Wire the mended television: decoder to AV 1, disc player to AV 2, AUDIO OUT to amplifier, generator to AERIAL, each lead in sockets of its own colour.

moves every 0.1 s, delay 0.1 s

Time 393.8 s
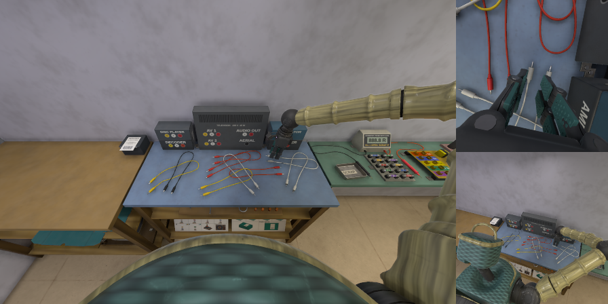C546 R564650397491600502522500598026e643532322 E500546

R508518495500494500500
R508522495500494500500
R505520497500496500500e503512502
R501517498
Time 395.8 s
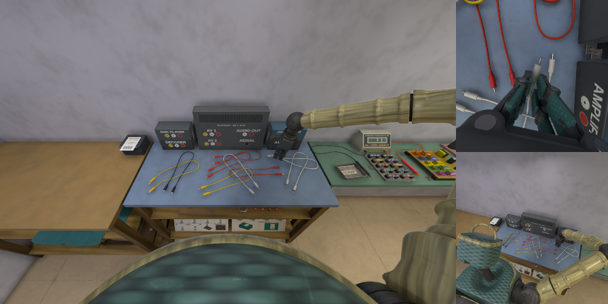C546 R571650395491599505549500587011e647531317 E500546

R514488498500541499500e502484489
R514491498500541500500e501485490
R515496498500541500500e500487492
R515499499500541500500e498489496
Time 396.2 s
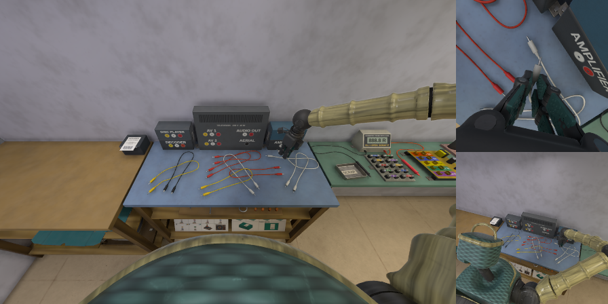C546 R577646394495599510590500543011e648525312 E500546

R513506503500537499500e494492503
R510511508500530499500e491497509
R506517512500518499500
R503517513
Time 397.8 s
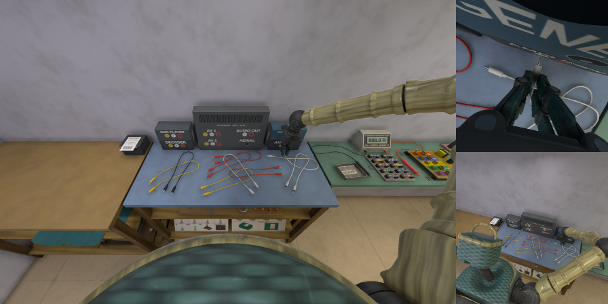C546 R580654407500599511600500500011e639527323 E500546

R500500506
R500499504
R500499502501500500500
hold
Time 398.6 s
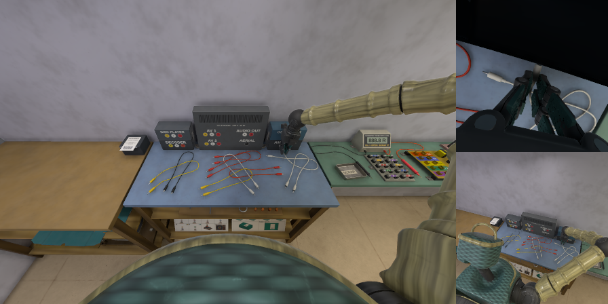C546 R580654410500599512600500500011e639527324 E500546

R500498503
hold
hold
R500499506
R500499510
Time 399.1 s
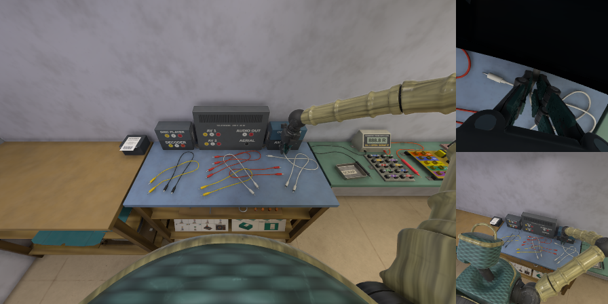C546 R580654410500599512600500500011e638528324 E500546

R500499513502500500500
R500500513503500500500
R500500513
hold
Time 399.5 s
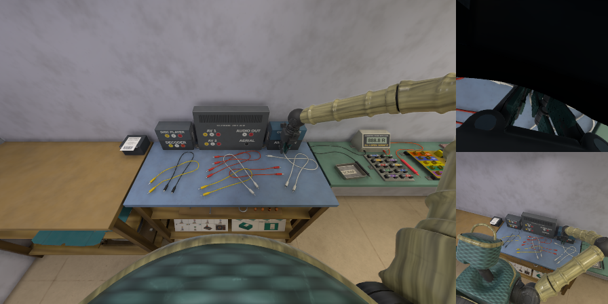C545 R580654412500599511600500500011e638528326 E500546

R500500507502500499500
R500500503501500500500
R500500502
R500500502
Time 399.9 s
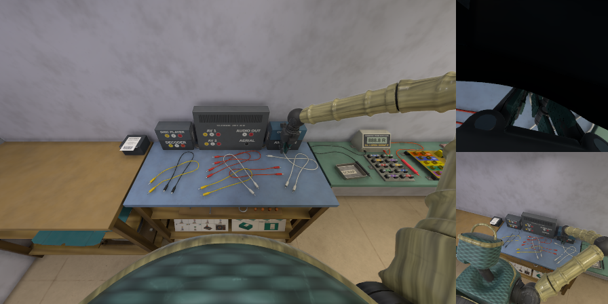C546 R580654411500599511600500500011e637527325 E500546

Re502502499
hold
hold
R499500502501500500515
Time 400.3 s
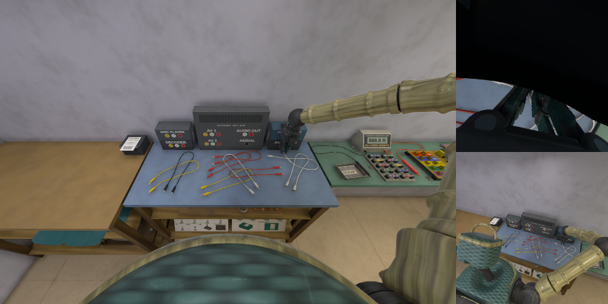C546 R580654411500599511600500500011e638528325 E500546

hold
hold
hold
R500498500
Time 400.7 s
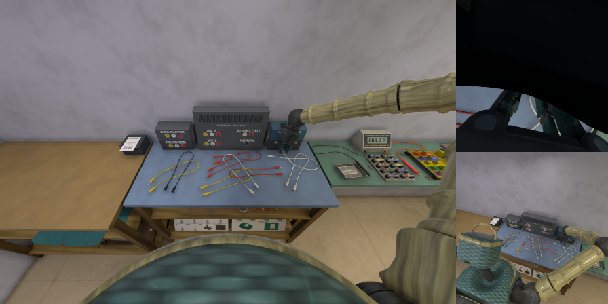C546 R580654411500599512600500500026e638528325 E500546

R500490497
R496482493500498500500
R481481488500491500500e501492495
R464487485499483499500e494495503
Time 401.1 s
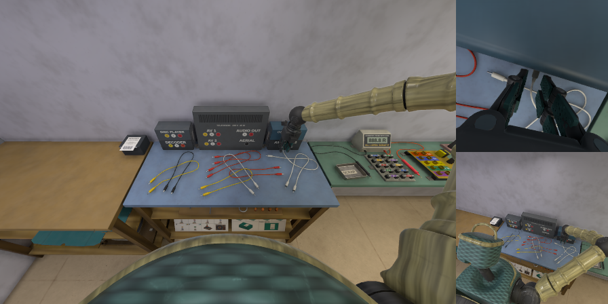C546 R577648408499599512600500505026e639525322 E500546

R450494488499476499500e485498513
R443499491499473500500e478500520
R440501494499471501500e474502523
R439502496500470500500e472505525
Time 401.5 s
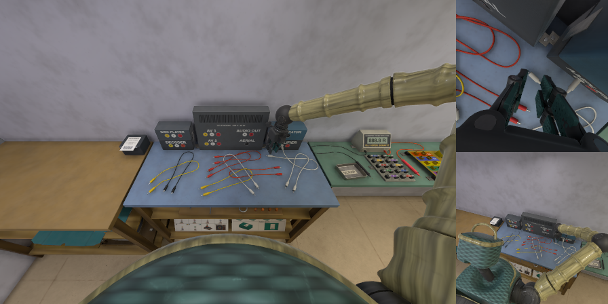C546 R554647404495599510590500543026e630524330 E500546

R440502498500471500500e470507526
R440502498499471500500e469507525
R440501498499471501500e467509525
R440501498500471501500e466510524
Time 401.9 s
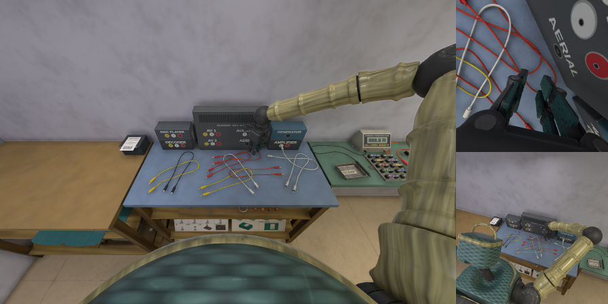C546 R531648403493600507568500574026e620526338 E500546

R440501499500471500500e465511524
R440501499500471500500e463513523
R440501500500471501500e461514522
R440502500500471501500e460515521
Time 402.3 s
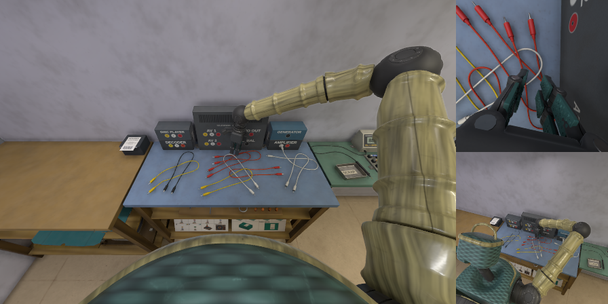C546 R502648403491600502525500597026e600532351 E500546

R443503503500473500500e459517520
R449505505501476500500e461517517
R461505505501481501500e470514512
R475502504500488501500e480511508
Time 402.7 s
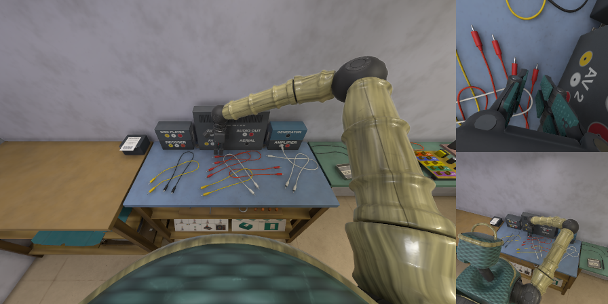C546 R481650404491600499489500599026e583539358 E500546

R489501502500494500500e491507504
R497500501
hold
hold
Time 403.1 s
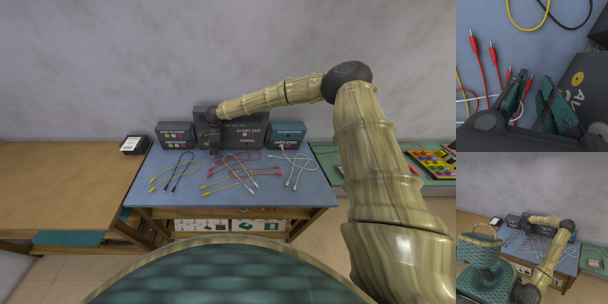C546 R478650405491600498483500599026e580541359 E500546

hold
hold
hold
R501500500
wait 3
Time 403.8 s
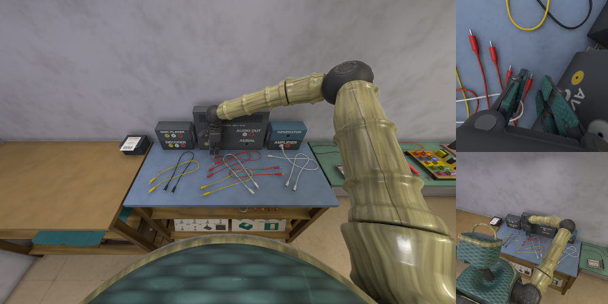C546 R478650405491600498484500599026e581541359 E500546

R506508500500503500500
R511516500500505501500
R512521499500505501500
R509521499500503500500
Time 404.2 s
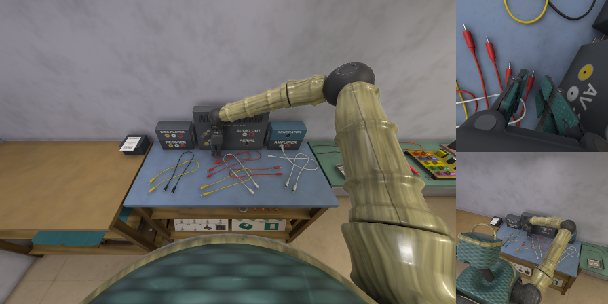C546 R482656405490599499489500599026e583542359 E500546

R504518499500502500500e501510502
R502513500e501509502
R505507500e504504500
R508503501e506502499
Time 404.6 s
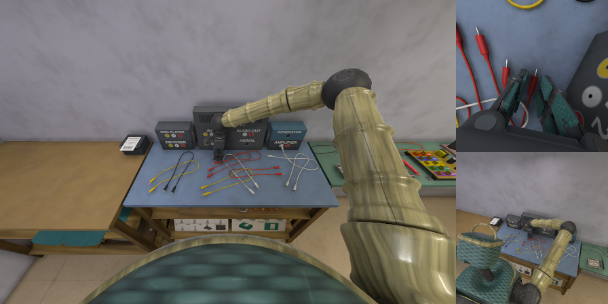C546 R483662405490599499491500600026e584545360 E500546

R512502501500500499500e508501498
R513502501
R509502500
hold
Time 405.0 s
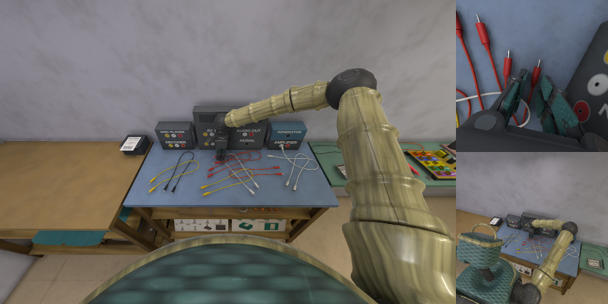C546 R487662405491600499491500600026e586545359 E500546

hold
hold
R500502500500500500490
R500502500500500500490
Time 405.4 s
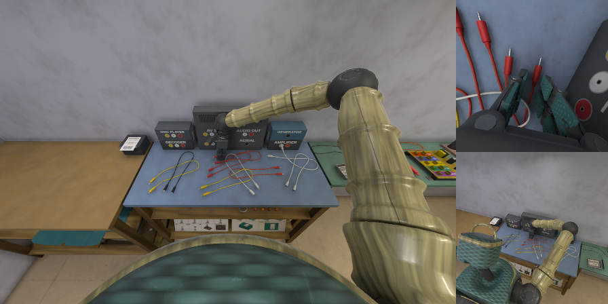C546 R488662405491600499491500600026e587545359 E500546

R500502500500500500490
R500502501500500500484
hold
hold
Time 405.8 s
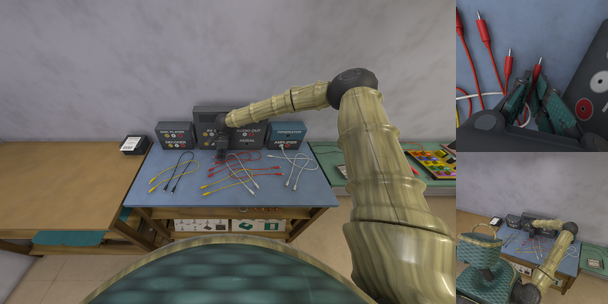C546 R488662405491600499491500600012e586545359 E500546

R500495500
R500485500
R503470499500502500500e510483493
R509457495500505500500e516476489
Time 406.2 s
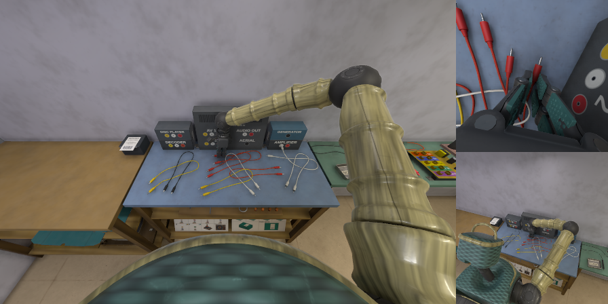C546 R488658405491600499491500600011e587543358 E500546

R518450490500509500500e524467483
R527446487500514500500e531462477
R535449486499519500500e536463472
R542456487499524500500e537466469
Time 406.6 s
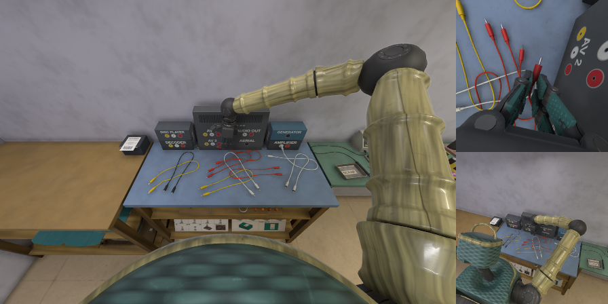C546 R497637401490600502508499600011e597530351 E500546

R547462490499529500500e538469467
R550466491499532500500e537472466
R551472491499532499500e535476466
R553477492499533499500e533479465
